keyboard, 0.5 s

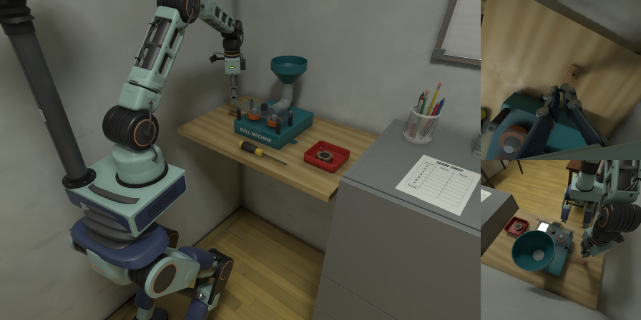R -39 534 1234, 0 100 0, 1 0 100, 8. Base. Camera 1425, -1 57 82, 100 2 0

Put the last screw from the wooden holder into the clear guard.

> d13 r59 s91 e6 x1
